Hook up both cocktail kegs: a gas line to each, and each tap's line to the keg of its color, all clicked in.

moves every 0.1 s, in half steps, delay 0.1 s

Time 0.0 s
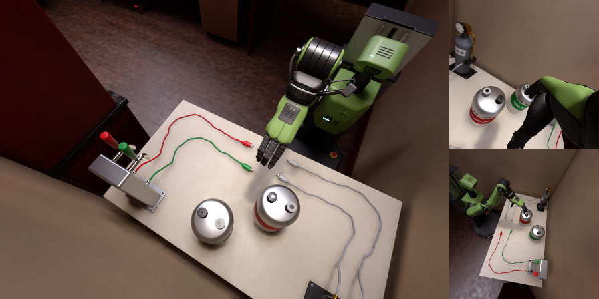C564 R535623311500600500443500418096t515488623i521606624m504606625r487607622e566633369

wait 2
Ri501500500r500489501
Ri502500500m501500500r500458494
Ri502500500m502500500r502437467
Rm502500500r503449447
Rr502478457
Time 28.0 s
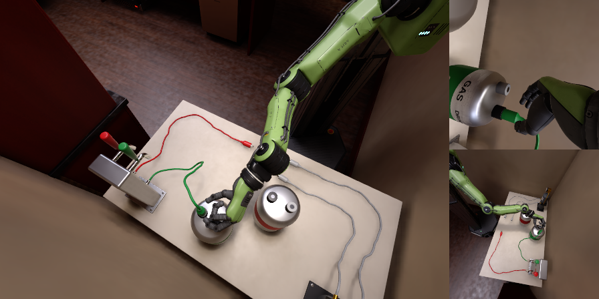C564 R491644276413550501500502400039t515520625i524574626m506574625r490540566e550629371

R537494587506516503500
R526502584506516503500
R520506572504516503500
R514506554504514503500
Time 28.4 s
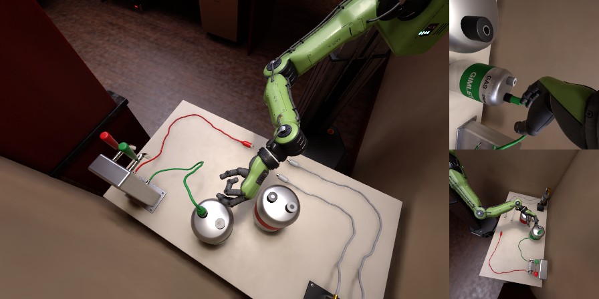C564 R498642292413548510491505401040t515520625i524574626m506575625r490540566e544628382

R511504540504510503500
R506502522
hold
hold
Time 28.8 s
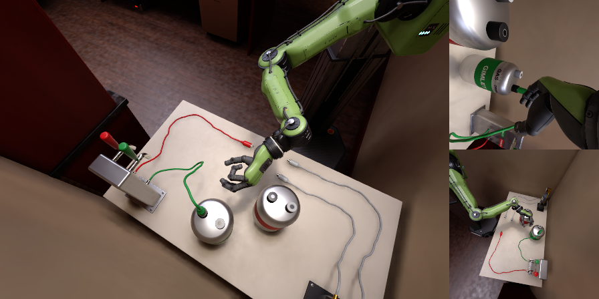C564 R500643301413546517484507401040t515520625i524574626m506575625r490540566e540625389

hold
B500500504
B500500515
B500500532
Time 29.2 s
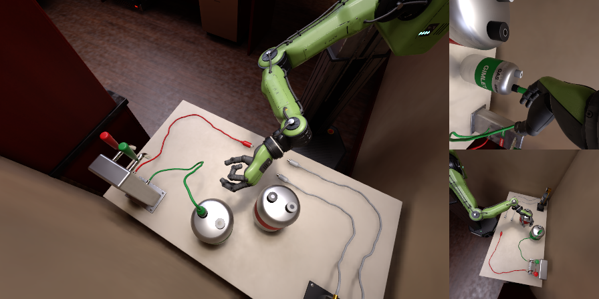C564 R500643300413546517484507401040t515520625i524574626m506575625r490540566e540625388

R503500498 B500500548
R505498497 B500500561
R505498497 B500500569
B500500573
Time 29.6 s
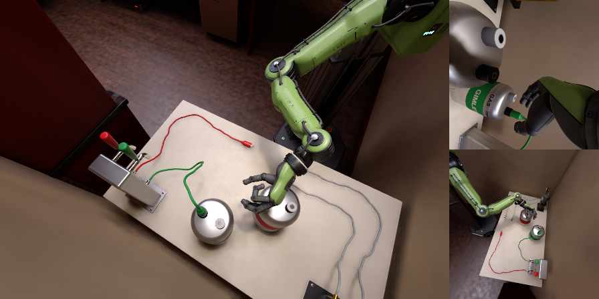C564 R518643282412546506497507400040t515520625i524574626m506575625r490540566e546625374

B500500571
B500500566
B500500557
B500500544
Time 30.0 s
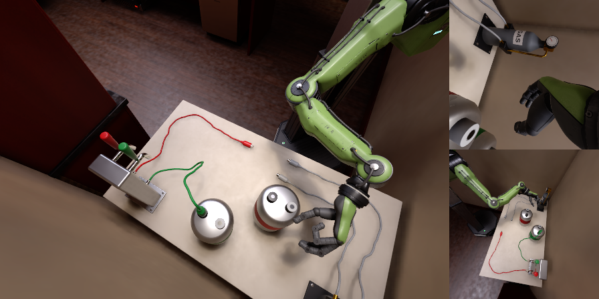C564 R555643255412546486519507402040t515520625i524574626m506575625r490540566e564625350

R498500501 B500500529
hold
R497500502
R497500502
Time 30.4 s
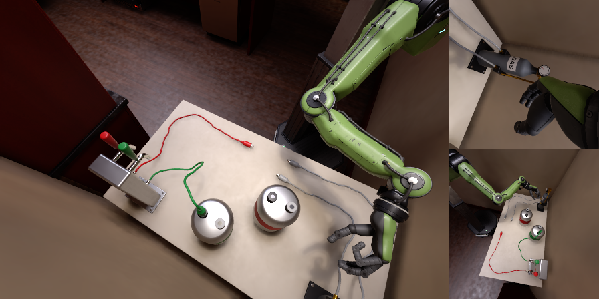C564 R568643249414546480526507404040t515520625i524574626m506575625r490540566e568625345

hold
hold
R502500499
hold
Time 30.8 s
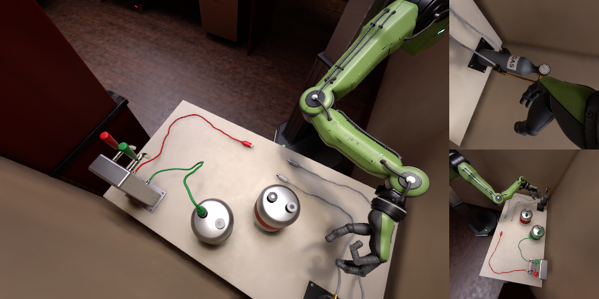C564 R567643249413546480526507404040t515520625i524574626m506575625r490540566e567625346

hold
R500504500
R500516500e500518500
R501534502e500534500
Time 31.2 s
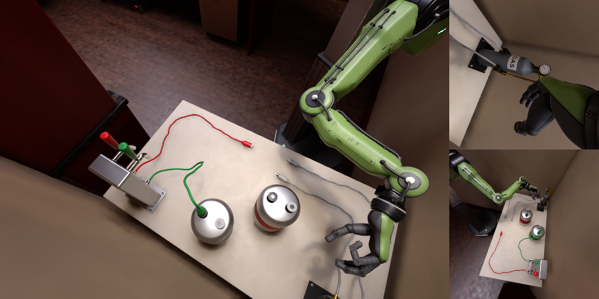C564 R567644249414546480526507404040t515520625i524574626m506575625r490540566e567625346

R500548500e500546500
R502552499e501548502
R502550499e500548500
R503538501e501544497
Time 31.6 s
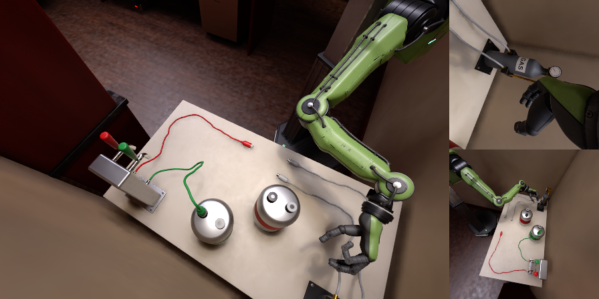C564 R567654249414546480526507404040t515520625i524574626m506575625r490540566e567633346

R500522500e501528497
R500506500
hold
hold
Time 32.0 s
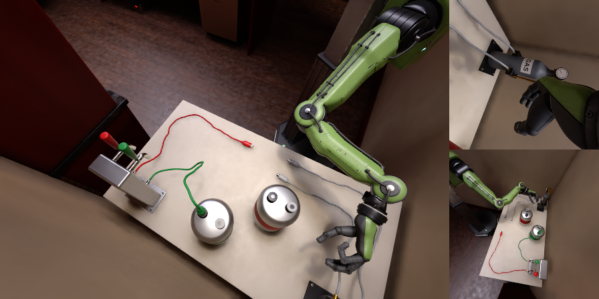C564 R567658249413546480526507404040t515520625i524574626m506575625r490540566e567640346

hold
R502502503
R505510520497508495500
R507520542494516490500
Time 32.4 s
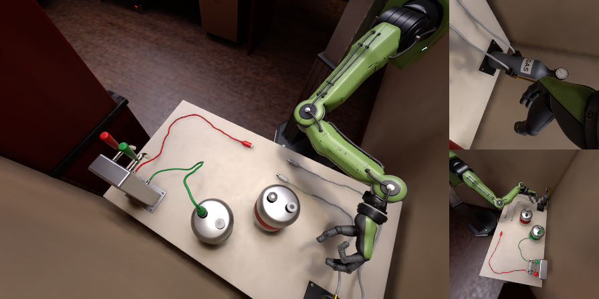C564 R567659251414547481524506403040t515520625i524574626m506575625r490540566e567639346

R509532566490524483500
R512540583488530479500
R515548597485536477500
R516554606484540475500
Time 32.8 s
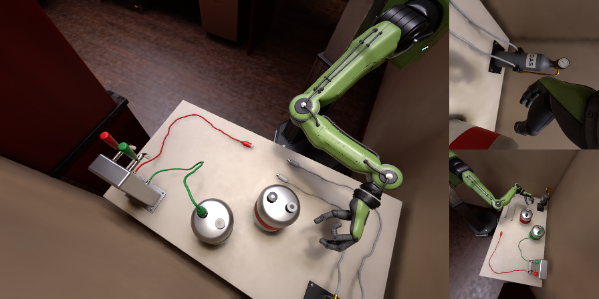C564 R570667267419558493505495400040t515520625i524574626m506575625r490540566e561637352

R516556610481540474500
R515556613479540475500
R512558612479540475500
R509558610482540476500
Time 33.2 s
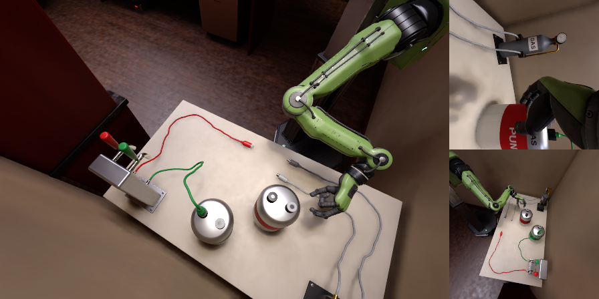C564 R573678288429571503479484404040t515520625i524574626m506575625r490540566e557636358

R502558598486540478500
R497558584489536481500
R490556563495530487500
R482552542501524493500
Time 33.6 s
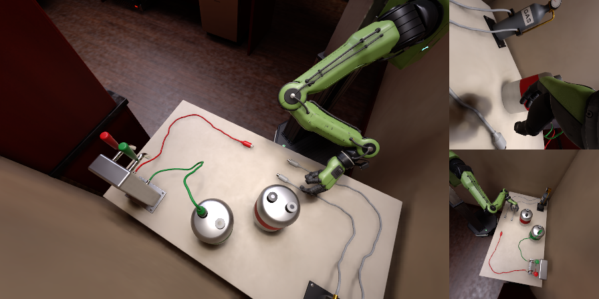C564 R573690308443581512452479415040t515520625i524574626m506575625r490540566e555639366

R480544522505518497500
R483534510507512501500
R490518503505506502500
R497508502
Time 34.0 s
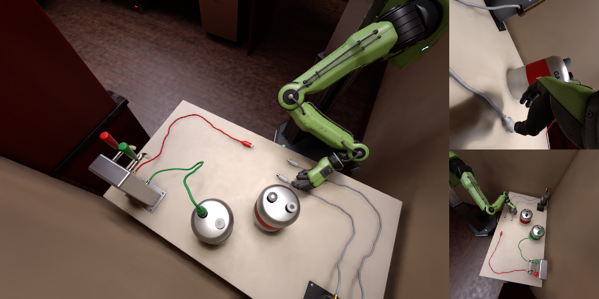C564 R569698313446581522442483420040t515520625i524574626m506575625r490540566e557645371

R500500500500500500500
hold
R500502500
R493512504
R486524508
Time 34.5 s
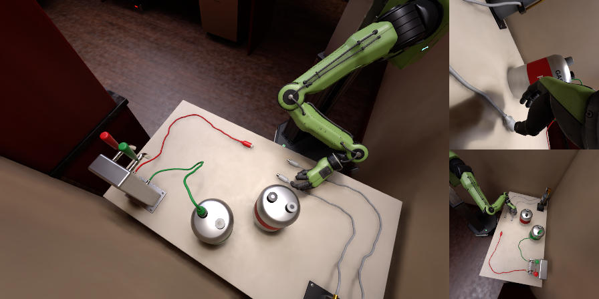C564 R569699313446581522442483420040t515520625i524574626m506575625r490540566e557645371

R478536510501498497500
R475542512
R475540512501500497500
R478534510501500497500
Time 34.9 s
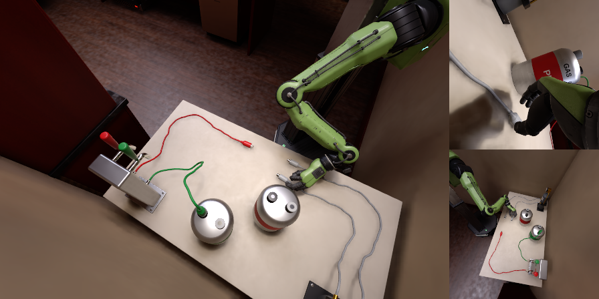C564 R565705314447582522442485420040t515520625i524574626m506575625r490540566e555644374

R483528507501500497500
R490520506t500505500i500495500m500496500
R495510503t500506500i500494500m500495500
R498504501t500506500i500494500m500495500
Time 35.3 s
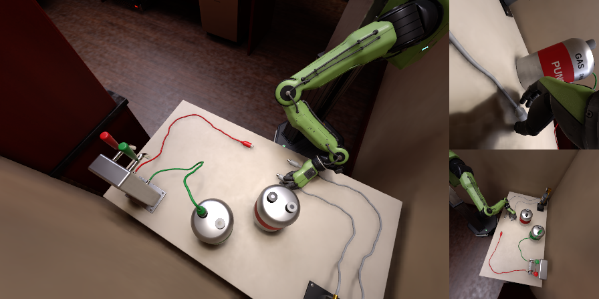C564 R561711316449583523442486420038t515520625i524573626m506574625r490540566e555644376

R500502500t501505500i500494500m500495500
Rt501505500i500494500m500495500
Rt502505500i500493500m500495500
Rt501505500i500492499m500495500
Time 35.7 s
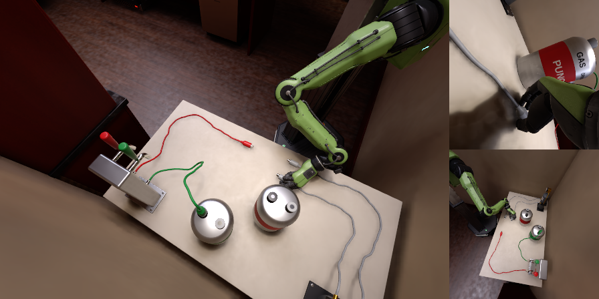C564 R561712316449583523442486420025t514527625i524567626m506567625r490540566e555645376

Rt501505500i500491499m500495500
Rt501505499i499494499m500498499
Rt502516495i498491497m499494497r500500498
Rt503526490i497486495m499489495r500500497
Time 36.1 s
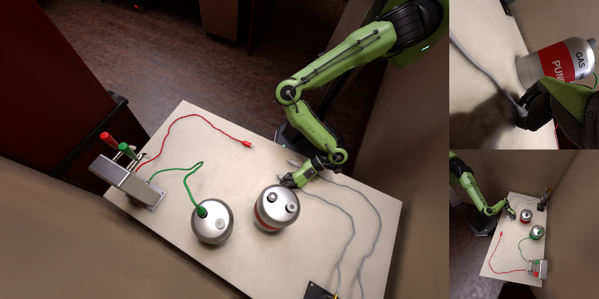C564 R561712316449583523442486420020t515528625i524563627m507563626r490540566e555644376

R501502502500500500500t503529488i498484494m499487494
Rt503529488i498483493m500486494r500500497
Rt503528489i497482493r500500497
hold
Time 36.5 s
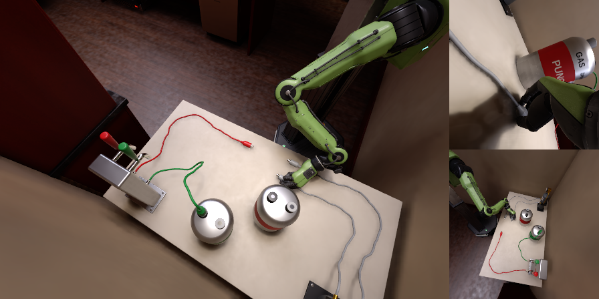C564 R561712316449583522442486420017t515531624i525562626m507563625r490540562e555644376

Ri497483494r500500497
Rt502521493i498487496m499490496
R500498500t503523492i498486496m499489496r500501497
R503478498498500505500t503526490i498484495m499488495
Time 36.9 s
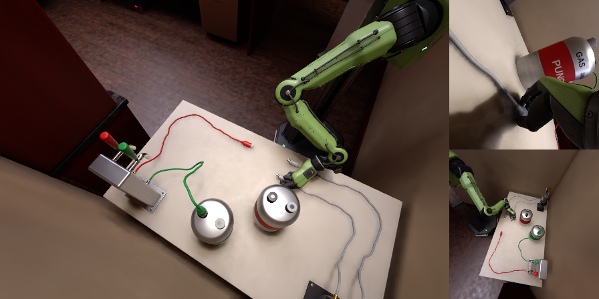C564 R561712316449583523442486420017t514531624i524562626m507563625r490540559e555644376

R508452498497498511500t503524491i498485495r500501498
R514424492494496515500t503520493i498487496m499490496r500501498
R519406485491494517500
R524398466486488517500t503524492i497486495m499489496r500501499
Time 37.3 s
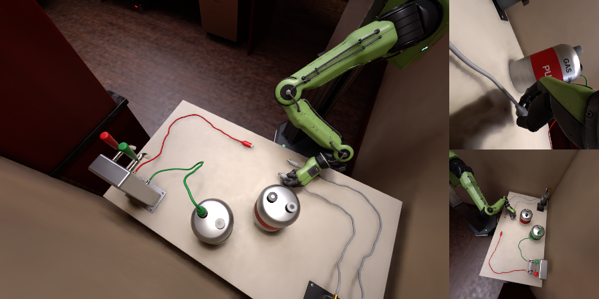C564 R562703316444580520444481419017t514530624i525562626m507563625r490542557e553640373

R527398446483480514500t503527490i496485494m499488495r500501500
R526398432477476513500t504529488i496484493m499487494
R526402428475480512500i497484494
R518404426474486510500
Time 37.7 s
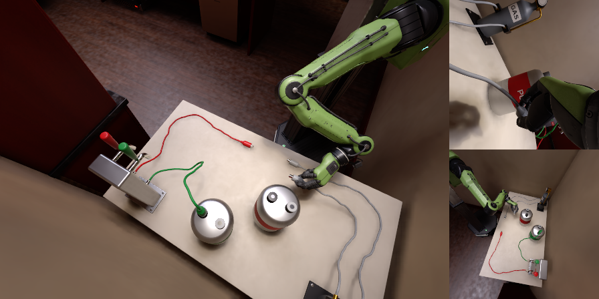C564 R567681305434575502457465417017t514530624i524561626m506562625r490543556e551627362

R507404423471492509500t504529489
R492404420467502507500
R476408424463510503500
R455416429458522498500
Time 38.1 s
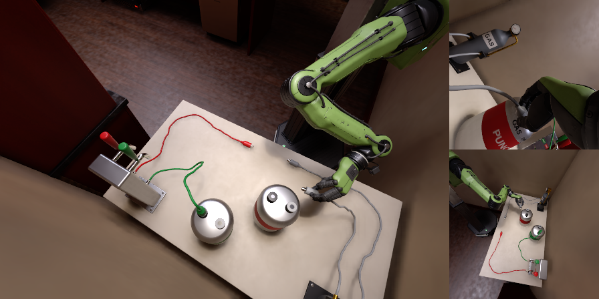C564 R568659286430569482464443426017t514530624i525561626m506562625r490543556e553612350

R438428438455528493500
R428446453454534487500
R423460465454536484500
R422470475455536482500
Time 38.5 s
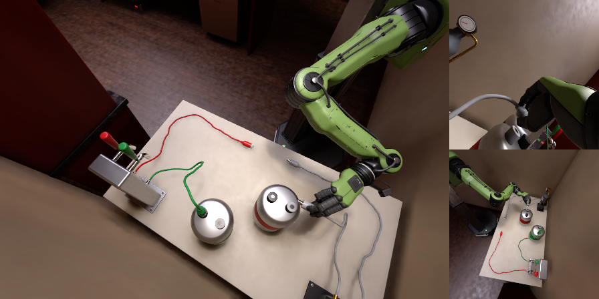C564 R555645274429567476446427457017t513530624i525561626m506563625r490543556e554611349

R422474480455536482500
R423480486455536482500
R422482488455536482500t506529488
R423484490457536481500
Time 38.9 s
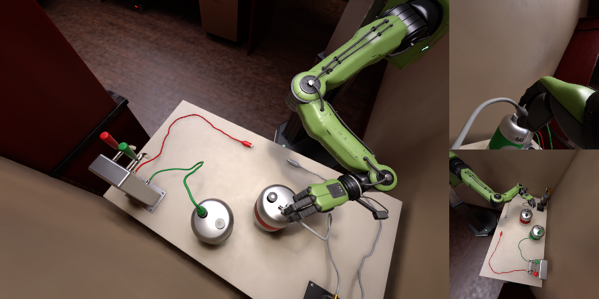C564 R541640269432568473431428492016t513530624i525561626m506563625r490543556e555614348

R424484492457534481500
R425486494455534482500
R425486496453534481500
R425488496453532481500
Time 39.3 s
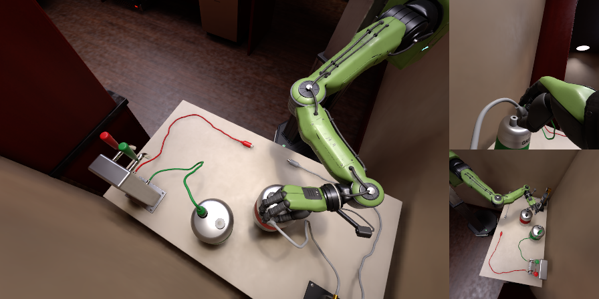C564 R525637267434569468425442531016t513530624i525561626m506563625r490543556e557618346

R426492498454532480500
R427494500454530480500
R430498502454528483500t507529488
R437502503456526483500
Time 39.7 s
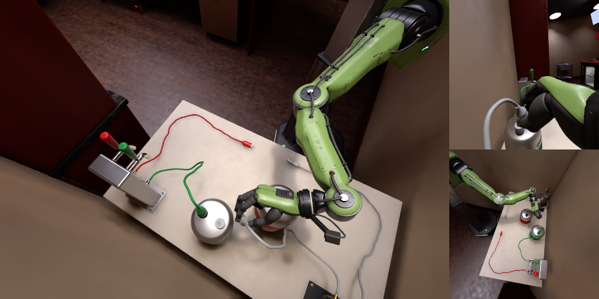C564 R509636266437567461429470564016t513530624i525561626m506563625r490543556e560619342

R446508503462522485500
R458520503468518488500
R470530503475514493500
R485534502486506496500
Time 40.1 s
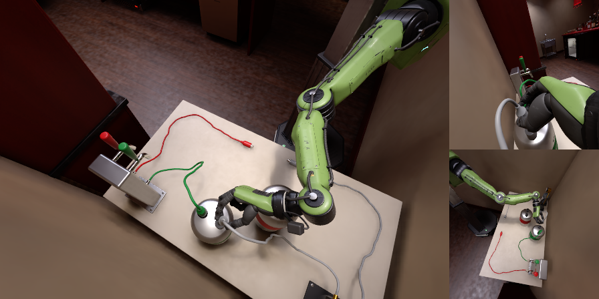C564 R497638267437561453439498579016t514530624i525561626m506562625r490543556e563619339

R496532500
R503520501
hold
hold
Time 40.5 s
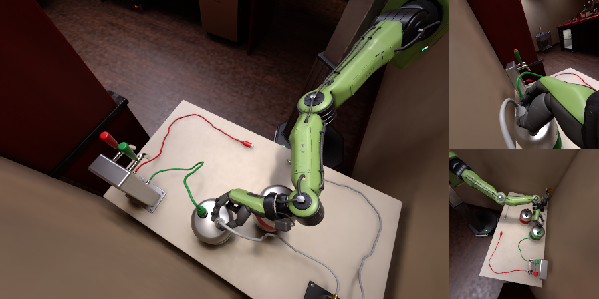C564 R495644267436560451442504581016t514530624i525561626m506562625r490543556e564621339

hold
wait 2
R499504503498504497500
R498510505494506494500
R500512504495506496500
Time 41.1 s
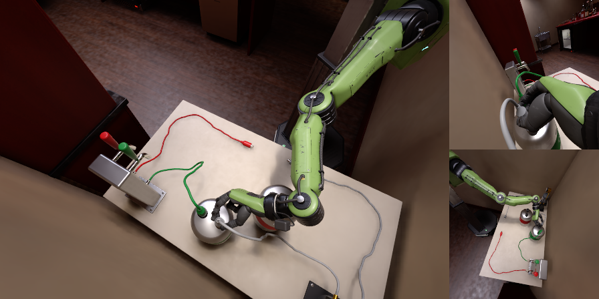C564 R495645267436560452443505582016t514530624i525561626m506562625r490543556e564621338

R501510502
R501508502
R500508500
R500508500
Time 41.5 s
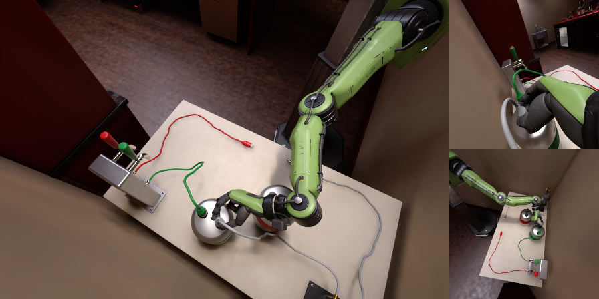C564 R495647267436560452444507583016t514530624i525561626m506562625r490543556e565622338

R500508500
R500506500t507530489i496484494
hold
hold
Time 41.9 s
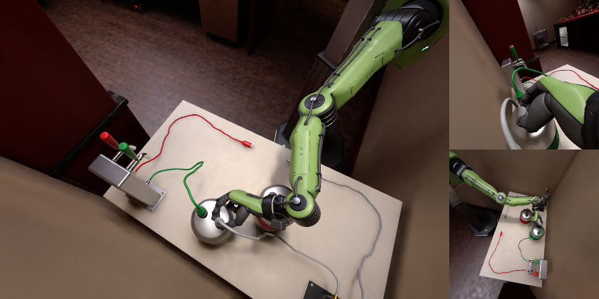C564 R495649267436560452444507583017t514530624i524561626m506562625r490543556e565622338

hold
R500506500t509541478i496477490m499482491
R500514500t510547473i496474488m499479489
R499520498500498500500t510547472
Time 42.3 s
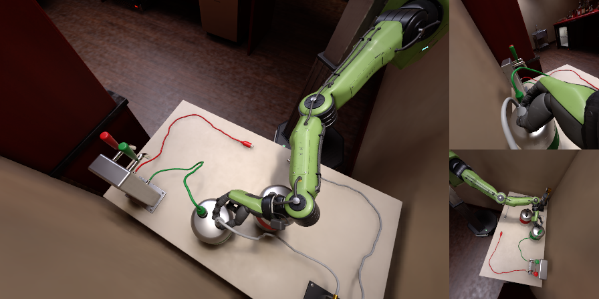C564 R494650268436560452444507583016t514530624i518562626m505562624r490543556e565623338

R500524496500496500500
R497534495499496498500t507547472
R496540493501496497500
R495546491503494496500t504546473m499478489
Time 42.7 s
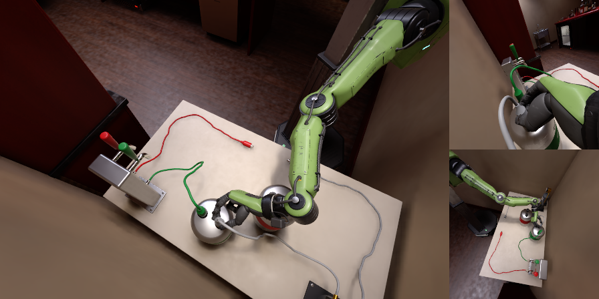C564 R495651268436559450442507582016t518531624i524561626m505562624r490543556e565624338

R494552490
hold
R491546489
R491546489503498496500
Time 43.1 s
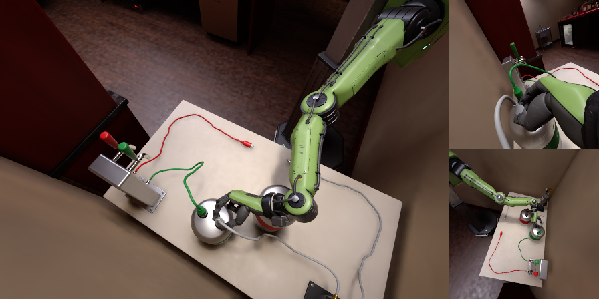C564 R495652268437558449441507580016t521530624i524561626m510562624r490543556e566625338

hold
hold
R492534491504502495500t501544476i495475489m495480491
R494522494504504495500t500538482i496479491m495483493r500501499
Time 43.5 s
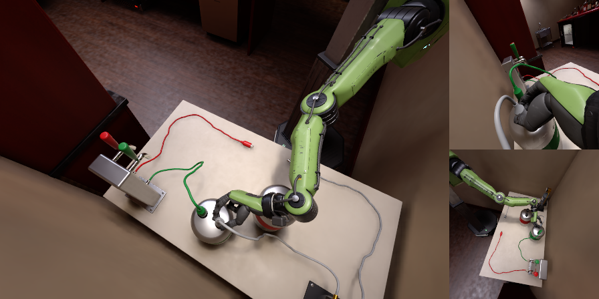C564 R495652268437558449441507581016t521530624i525561626m511562624r490543556e566625338

R495512496503506496500t498531487i496483493m495487495
R497502499501506497500t497523492i496487496m495490497
R500498500t498520493i497488496m497492497
R501492502t499518495i497490497m498493498
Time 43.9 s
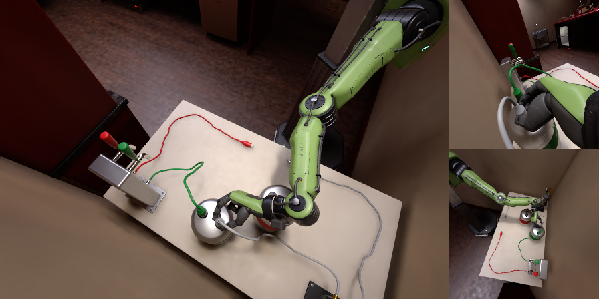C564 R495652268436560452444507583017t518530624i525561626m507562625r490544555e566624338

R501488502499502498500t499516496i498490497m499494498e499494498
R501484502t500515496i498491497
Rt502514496i499492497m500495498
hold
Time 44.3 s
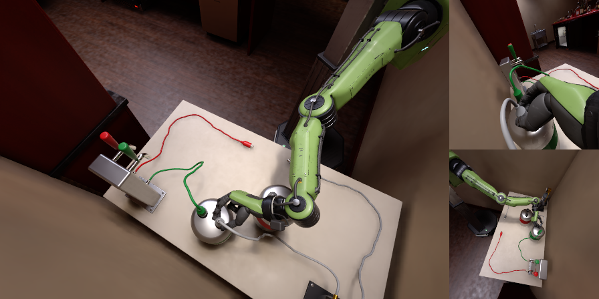C564 R495651268436561453445507583018t515529625i524561626m506562625r490544555e566623338

Rt503513497
Ri499493498
Rt503510498i499495499m500497499
R504490503501500502500t501504499i500498500m500499500
Rt501500500i500501500m500501500
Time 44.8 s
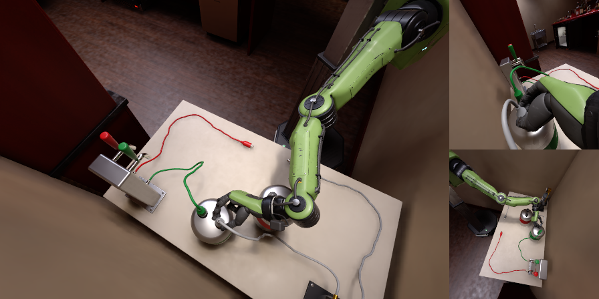C564 R495650268436560453445507583019t514528625i524561626m506563625r490544555e565623338

Rt501498500i500502500m500502500
R501500502500500500500t501497500i500504500m500503500
Rt500496500i500505500m500505500
Rt500495499i500508499m500506500r500498504
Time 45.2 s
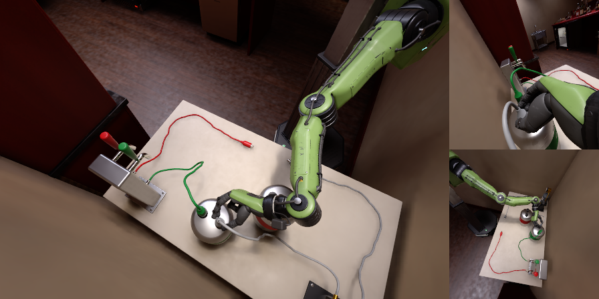C564 R495649268436560453445507583024t515525625i524564626m506565625r490544555e565623338

R502502499t500497499r500499505
Rt500499499r500497507
Rr500498507
R503498501r500499505
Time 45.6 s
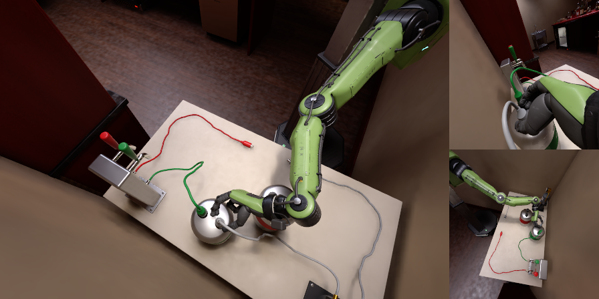C564 R495649268436560453445507583034t515522624i524571625m506571625r490541561e565623338

R514486508503506501500r500500503
R528472517506510503500t500497500i500503500m500504500
R544460521518506504500
R557458521529500502500
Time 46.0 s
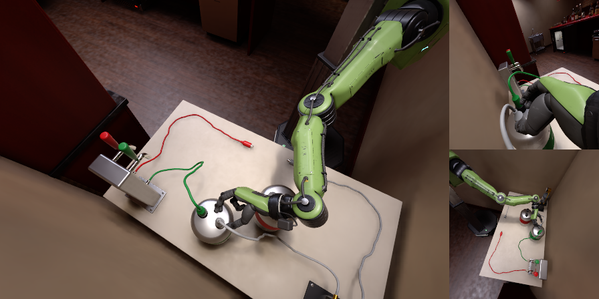C564 R500644271433562459449501586038t515520624i524573625m506574625r490540566e564622339

R561468511538486502500
R562484500543474499500
R559494490546466497500
R557498484544464496500
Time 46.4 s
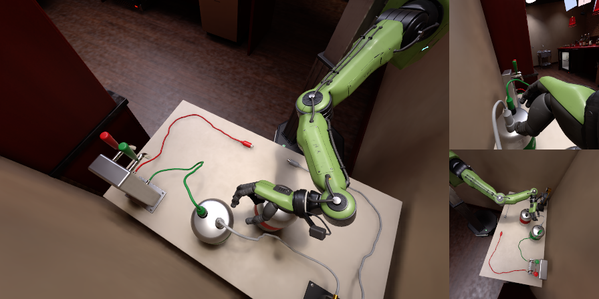C564 R513640271438572469436477573040t515520624i524574625m506575625r490540566e563622341

R554498481542462497500
R553500480539460496500
R552502478539460496500
R552502478537460497500
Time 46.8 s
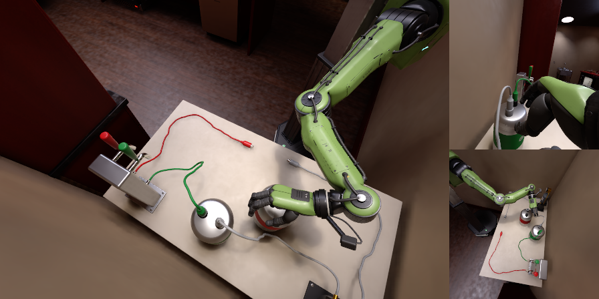C564 R523640268447581475420462548040t515520624i524574625m506575625r490540566e563623341

R546502479534464499500
R540502482528468500500
R533502486523472501500
R530502488521476500500
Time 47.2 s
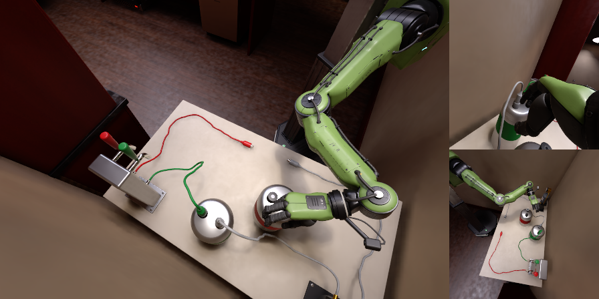C564 R533641265453586481412455516040t515520624i524574625m506575625r490540566e563625341

R522502490515482498500
R517500493509488500500
R509500495504494500500
R503500498
